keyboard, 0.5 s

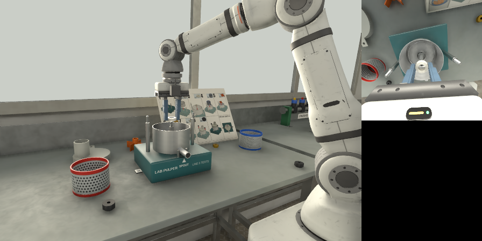R -30 143 728, 0 100 1, 93 0 37, 33. Camera 332, 0 21 98, 100 -2 0

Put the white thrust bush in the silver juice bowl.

> a1 f15 s1 q1 x6
